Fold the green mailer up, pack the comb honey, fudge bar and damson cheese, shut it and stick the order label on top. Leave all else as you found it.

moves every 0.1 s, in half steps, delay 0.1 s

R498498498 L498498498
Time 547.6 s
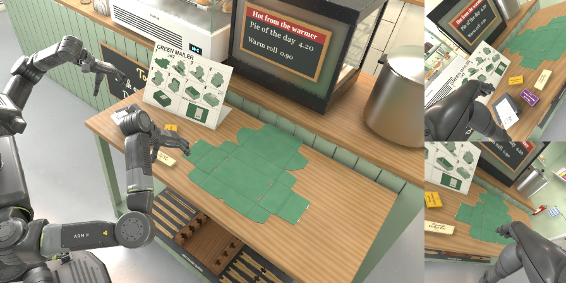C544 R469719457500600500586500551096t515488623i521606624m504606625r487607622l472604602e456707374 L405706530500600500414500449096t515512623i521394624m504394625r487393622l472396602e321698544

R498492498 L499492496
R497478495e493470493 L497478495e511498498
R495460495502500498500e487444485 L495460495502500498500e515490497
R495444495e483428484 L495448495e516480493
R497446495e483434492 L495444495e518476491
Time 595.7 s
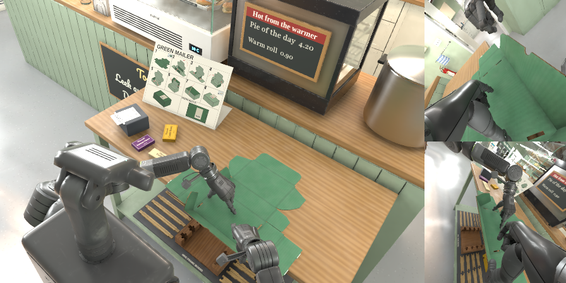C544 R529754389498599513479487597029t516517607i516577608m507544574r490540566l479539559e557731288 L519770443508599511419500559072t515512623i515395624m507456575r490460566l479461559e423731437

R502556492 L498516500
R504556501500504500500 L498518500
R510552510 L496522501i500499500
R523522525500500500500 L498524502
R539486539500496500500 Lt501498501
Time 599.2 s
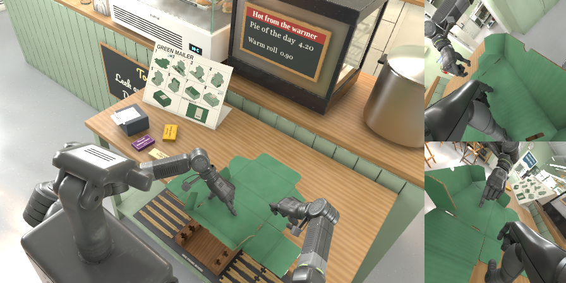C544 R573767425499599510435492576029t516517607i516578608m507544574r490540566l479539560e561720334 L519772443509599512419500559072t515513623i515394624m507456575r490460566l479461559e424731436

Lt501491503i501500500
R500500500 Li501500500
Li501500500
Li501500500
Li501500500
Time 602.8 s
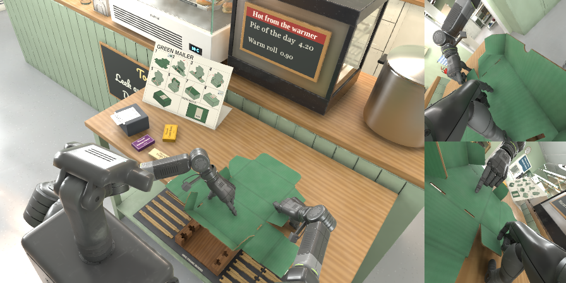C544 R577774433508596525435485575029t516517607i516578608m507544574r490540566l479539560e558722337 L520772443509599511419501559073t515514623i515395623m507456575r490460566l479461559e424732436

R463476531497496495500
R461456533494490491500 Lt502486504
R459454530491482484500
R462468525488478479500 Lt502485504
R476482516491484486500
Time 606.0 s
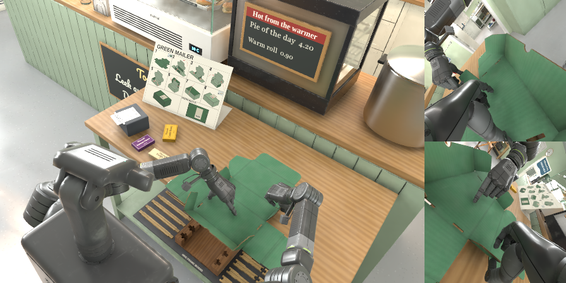C544 R569765440517597520425500566013t516520606i519553606m507544573r490540566l479540559e557717345 L520772443509599511419501559072t515513622i515395624m507456575r490460566l479461559e424732436

Ri501494497m500500497r500500497l501500497
Rt502508498i501493498m500500497r500500497l501501498 Lt501488503
Rt502509498i501492498m500500497r500500497l501501498
Rt501509497m500500497r500500497l500500498
Ri502492496m500500497r500500497l500500498 Lt500488503
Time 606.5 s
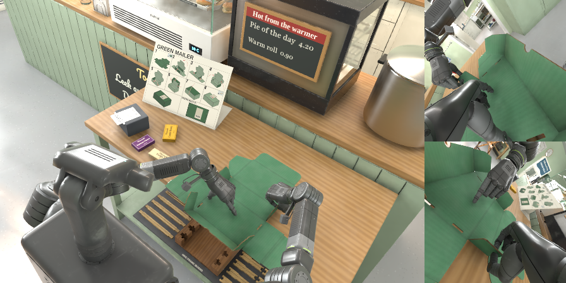C544 R569764440517597520425499566000t517531606i520546605m507544568r490540561l479540555e557717345 L520772443510599511419501559073t515514622i515396624m507456575r490460566l479461559e424732436

Rt501507495m500500497l500500498
Ri502490494m500500497r500501498l500501498 Lt501488503
hold
Ri502490493m500501498r500501499l500501499
R499500496500502498500 Lt501489503
R485486485506502493500r499501499
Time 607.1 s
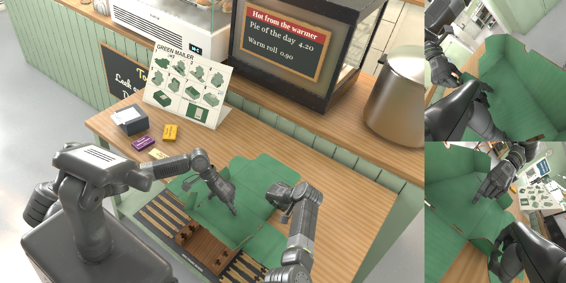C544 R568764440516597520424499565000t517533607i520547606m507544563r491541557l478541552e557717345 L520772443510599511419501559073t514514622i515396624m507456575r490460566l479461559e424732436

R469476471508500491500
R457474459510500490500 Lt501489503i501513503
R455482452510500490500t500505495r500501499l500500499
R453490450510500490500i502489491
R451504449510500492500e511516427
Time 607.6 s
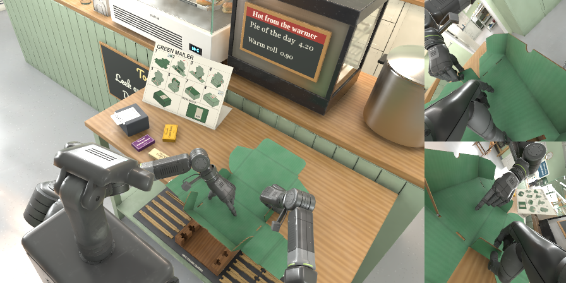C544 R562759433524593527425500566000t518534607i520547607m507545563r490542556l478542551e561721331 L520772443510599511420502560073t514514622i517396624m507456575r490460566l479461559e424732436

R453516452510500492500 Lt501490503i499513503
R458524457509506496500
R469526473509518504500 Li499513503
R480522490510530512500 Lt502491502i499513503
R486518499509536516500
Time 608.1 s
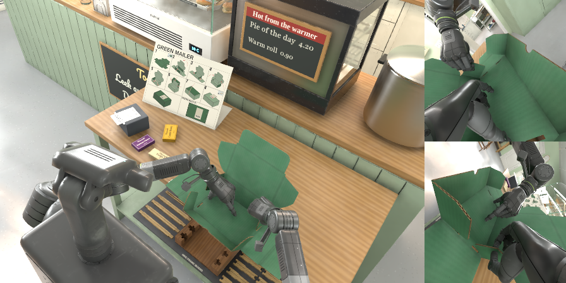C544 R553761423530589535428497570000t517534607i520547606m507545563r490542556l478542551e562726315 L520772443510599511420502560073t514514622i516396624m507456575r490460566l479461559e424732436

R487518502507536518500 Lt503491502
R490516508505536517500
R492516511503536517500
R493516515502538519500 Lt504493502
R495516515500538518500
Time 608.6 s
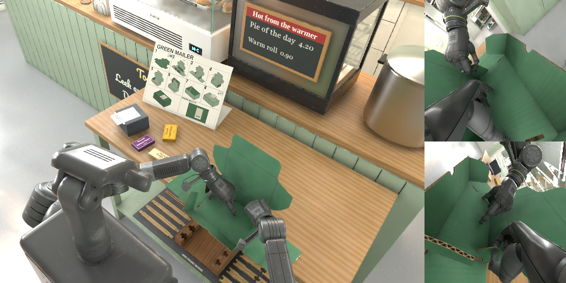C544 R549763424528591532454483587000t516534607i520548606m507545563r490542556l478542551e557734313 L519772443509599511420501560072t514513622i515395624m507456575r490460566l479461559e424731436

R497514516500538518500
R497514514501532516500
Lt505493502
Lt505494502
R504510501500502502500
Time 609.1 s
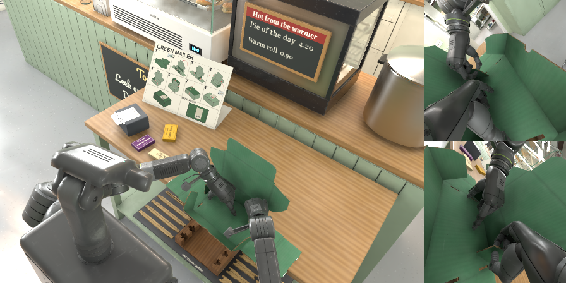C544 R547764426523594526481478596000t516534607i520548606m507545563r490542556l478542551e550740316 L520772443510599511420501560072t514513622i515396624m507456575r490460566l479461559e424731436

hold
hold
Lt505494501
hold
hold
Rt502504497r500501500 Lt507495501
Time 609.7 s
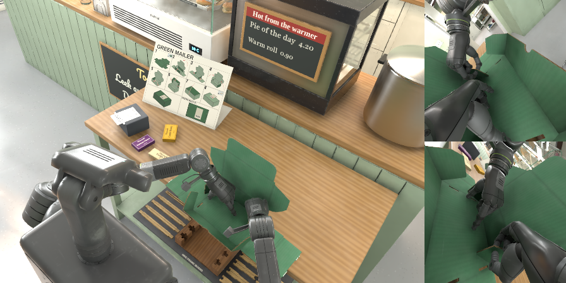C544 R547764426523594526482478596000t516534607i520548606m507545563r490542556l478542551e550740316 L520772443510599511420501560072t514514622i515396624m507456575r490460566l479461559e424731436

Lt506495501
hold
hold
hold
hold
Lt506495501
Ri503488490
hold
hold
hold
hold
hold
hold
hold
Lt505495501
hold
hold
hold
hold
hold
Lt504495501
hold
Rt502503497i503487489
hold
hold
hold
hold
hold
hold
hold
hold
hold
hold
hold
hold
hold
Rt503503498
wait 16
Li501513503
hold
Rt503507497i504483484 L494512501
Rt504511494i505481480 L490480498
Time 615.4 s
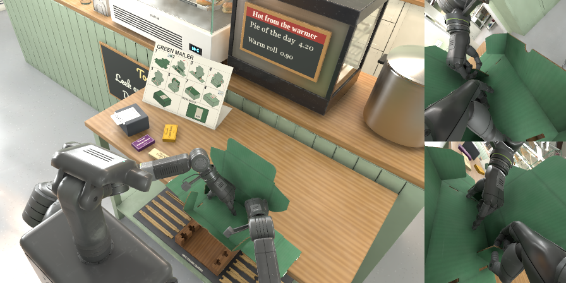C544 R547764427523594526482478596000t516534607i520548606m507545563r490543556l478542551e550740316 L519772443510599511420501560072t514513622i515396624m507456575r490460566l479461559e424731436

L489444496
Ri505481481 L491414494t499501501i500502501
L492408490t497503501i499489498
L490408490i499488497
L491422492i500491497
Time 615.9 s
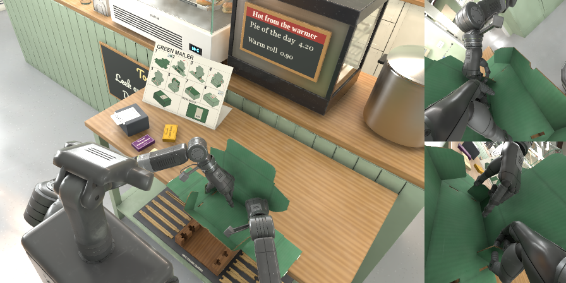C544 R548764427523594526482478596000t516534607i520548606m507545562r490543556l478542551e550740316 L517755442508599511419500559068t516512623i515401626m507456575r490460566l479461559e422727440

L495454495
hold
Li500499500
R500508498
hold
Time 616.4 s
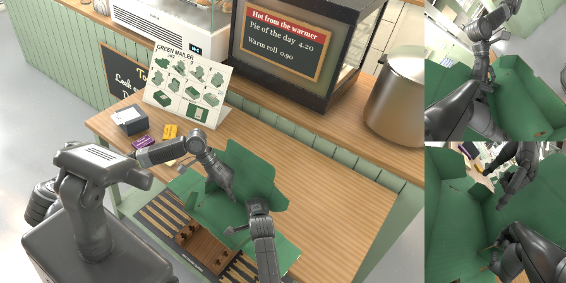C544 R548764427523594526482478596000t516534607i520548606m507545562r490543556l478542551e550740316 L516747441508599511419500559072t515512623i515394624m507456575r490460566l479461559e423724442

hold
L502500498
L504500501
L502500500
hold
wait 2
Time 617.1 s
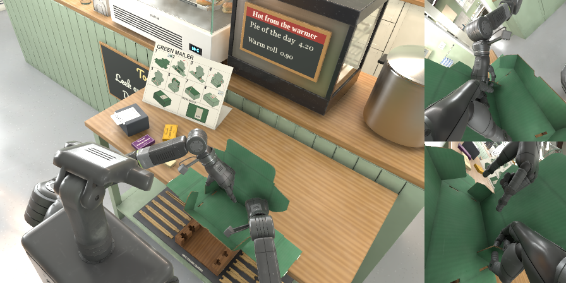C544 R548764427523594526482478596000t516534607i520548606m507545562r490543556l478542551e550740316 L517748441508599511419500559071t515512623i515395624m507456575r490460566l479461559e423724442

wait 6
Ri505481480
hold
R500508498498500502500 L485500505498498498500
R502506500495500505500 L445502517495492493500
R504502501493500507500 L410504531494488491500
R504500503492500509500 L392504537492486488500
R504500503492500509500 L393504535490486488500
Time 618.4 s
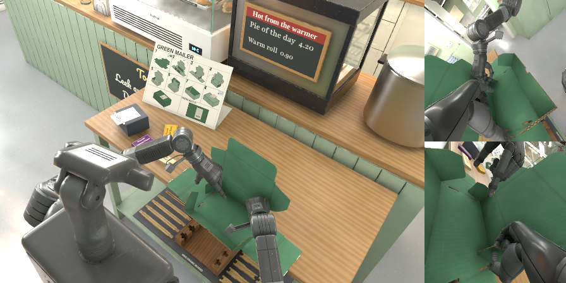C544 R548764427520595523482481597000t516534607i520548606m507545562r490543556l478542551e550740317 L505748445513599509416506554071t515512623i515395624m507456575r490460566l479461559e412726442

R505500503492500509500 L393506533490484490500e376496489
R505498503492500509500 L395506536492484490500
R504498501492500509500 L395504536492486490500
R504498501492500509500 L395508536490486488500
R504498503492500509500 L397514536491484486500
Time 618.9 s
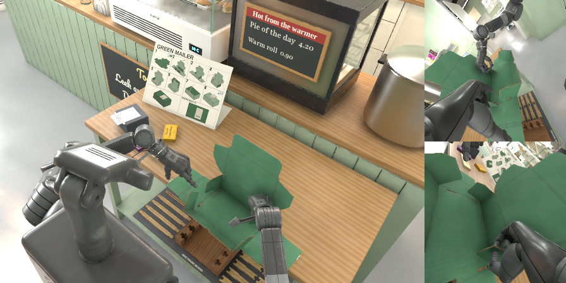C544 R549763428514598516484487598000t516534607i520548606m507545562r490543556l478542551e552737321 L478750454522597503411519542071t515512623i515395624m507456575r490460566l479461559e381725438

R504496503494500507500 L405528536493484482500
L417550538495484476500
L429572539497484473500
L439584539498484471500
L445590538500484469500
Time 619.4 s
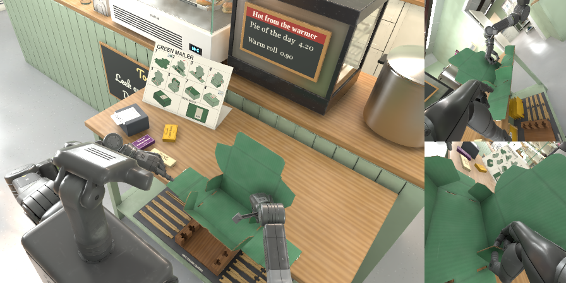C544 R549763428510599512484490598000t516534607i520548606m507545562r490543556l478542551e553736324 L456761464541591503412539528071t515512623i515395624m507456575r490460566l479461559e358723425

L450592537500484469500
L459594530498486469500
Rt504511495i505481479 L482596519497490467500
L512582502496496471500
L539544488497500483500
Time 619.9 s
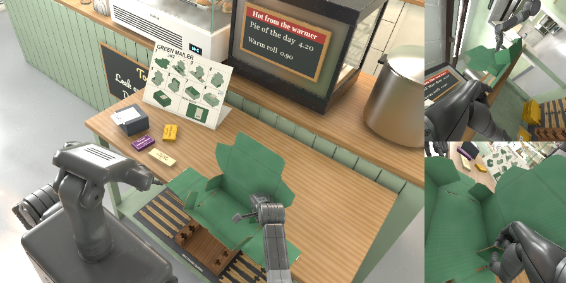C544 R549763428510599512484490598000t516534607i520548606m507545563r490543556l478542551e553736324 L447785471565576507424563516071t515512623i515395624m507456575r490460566l479461559e364741410

L546510483
L531496486
hold
hold
hold
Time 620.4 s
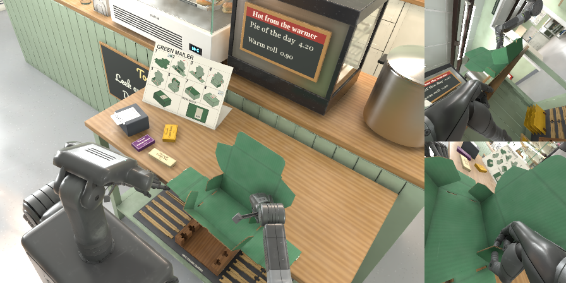C544 R549763428510599512484490598000t516534607i520548606m507545563r490543556l478542551e553736324 L454788469568573506427567516071t515512623i515395624m507456575r490460566l479461559e372747408

L504476499
L511454496500502500500e482486507
L528446483e481486504
L546454466498502500500e486494497
L555464458496504501500
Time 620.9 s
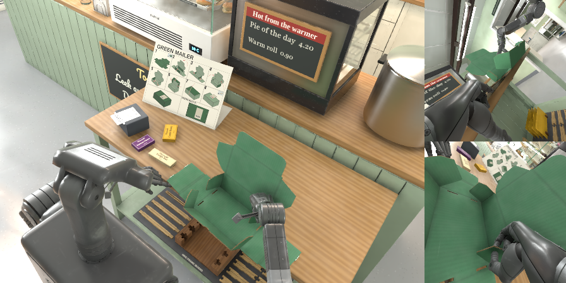C544 R549763428510599512484490598000t516533607i520548606m507545563r490543556l478542551e553736324 L458780467568573505427567517071t515512623i515395624m507456575r490460566l479461559e369745409

Ri505481478 L555472458493506503500
L546474466493506505500i500498499
L534470474493508507500
L526460481491508513500i500497499
L528452483492506521500i500494498
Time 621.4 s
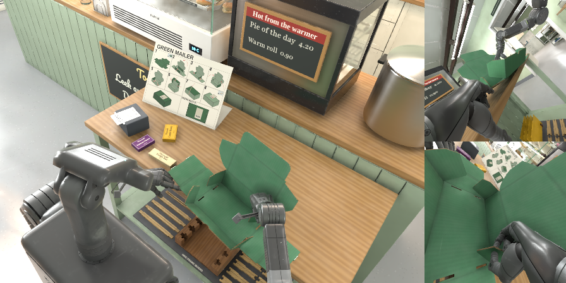C544 R549762428510599512484489598000t516533607i520547606m507545563r490543556l478542551e553736324 L469773458565576497425564517069t515512623i515398625m507456575r490460566l479461559e369744410

L532446484489500526500
L536444483486494528500i500495498
L538444473483486525500
R498504498 L536450464481478521500i500499500
R495504493510500492500 L532456455483470515500
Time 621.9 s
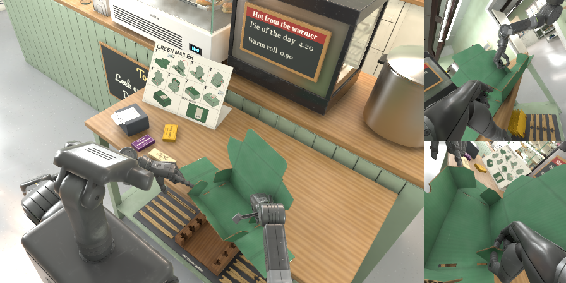C544 R549763428510599512484490598000t517532608i520547605m507545563r490543556l478542550e553736324 L477761453547588490412548506072t515512623i515394623m507456575r490460566l479461559e367733423

R492508488518500483500 L528462455484468509500
R494506489515500485500 L517474467489478504500i500501500e493484507
L507488485494490501500
hold
hold
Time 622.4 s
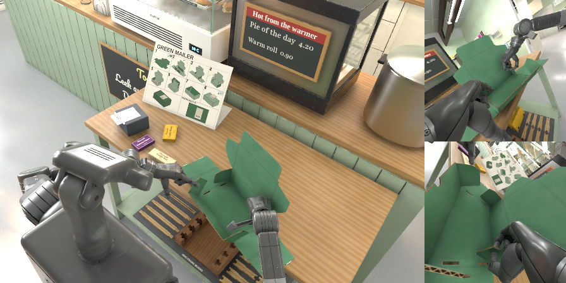C544 R548764427518596520483483597000t517532608i520547605m507545563r490543556l478542550e551738319 L482754446544589489410542485071t515512623i515394623m507456575r490460566l479461559e365727427

Rt503513492i505482480
R500500498
hold
hold
hold
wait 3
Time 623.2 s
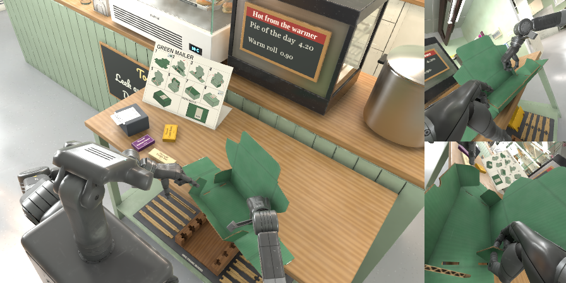C544 R548764427518596520483483597000t517532608i520547605m507545563r490543556l478542550e551738319 L482754446544589489411542485071t515512623i515394623m507456575r490460566l479461559e365727427

hold
hold
hold
hold
hold
hold
hold
hold
hold
Ri505482481
hold
hold
hold
hold
hold
hold
hold
hold
hold
hold
hold
hold
hold
hold
hold
hold
hold
hold
Rt502514491i505482482
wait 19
Ri505483483
hold
hold
hold
hold
hold
hold
hold
hold
L490470529502498502500
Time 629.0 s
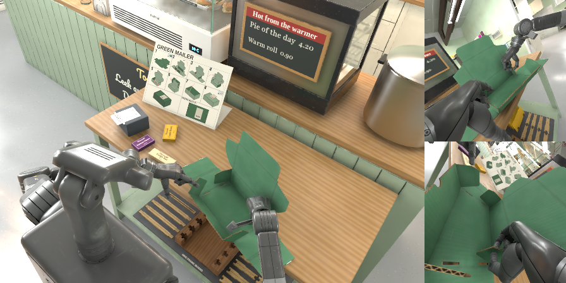C544 R548764427518596520483483597000t517532608i520547605m507545563r490543556l478542550e551738319 L482754446544589489411542485071t515512623i515394623m507456575r490460566l479461559e365727427

L484444558500496508500
L499452577500492518500
L522480580500486529500
L537498579501482535500
L541502578503482535500
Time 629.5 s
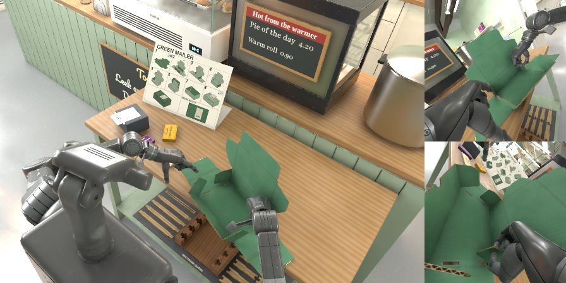C544 R548764427519596520483483597000t517532608i520547605m507545563r490543556l478542550e551738319 L481747460534594491407532480071t515512623i515394623m507456575r490460566l479461559e371723434

L540506575503482535500
L540506575503482535500
L544512576503482535500
L550522576503484533500
L555544568503488525500
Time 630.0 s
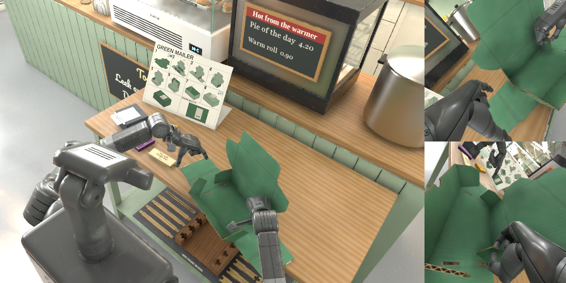C544 R548764427518596520483483597000t517532608i520547605m507545563r490543556l478542550e551738319 L490750480504600495406502466071t515512623i515394623m507456575r490460566l479461559e396720445

L556564554503492515500
R500500498502500500500 L546574536
L531568521
L514560509
Rt501514490i504483484 L502550500
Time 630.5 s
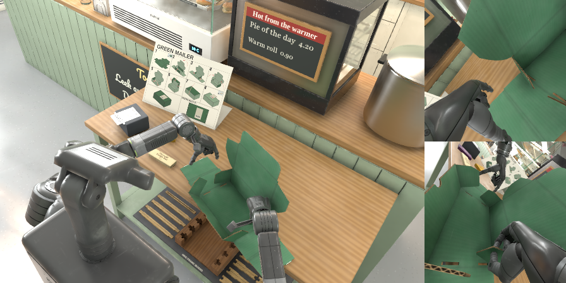C544 R548764427518596520483483597000t517532608i520547605m507545563r490543556l478542550e551738319 L501764493491600495409490460071t515512623i515394623m507456575r490460566l479461559e418719446

L486530489502498498500
R500500498502498500500 L474510478
L467500473500492500500
R501500496502496500500 L467500471500488500500
L471500470500486500500i501502501
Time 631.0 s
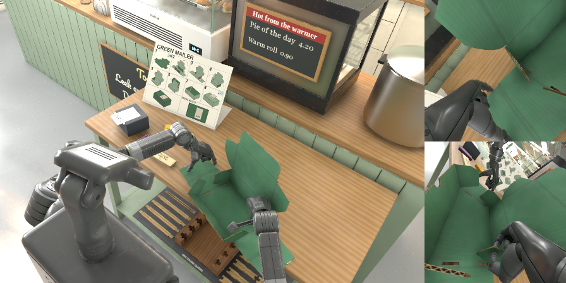C544 R548764427518596521482482597000t517532608i520547605m507545563r490543556l478542550e551738319 L498771491492600496410491458072t515512623i515393623m507456575r490460566l479461559e413724444

L472500468500488500500
R500500498500498500500 L472500468500488502500i501503501
R500500498500496500500 L472500468498486502500
R503500496502496500500 L474500468498486502500i500504501
L474500466500488502500i500504501e466504495
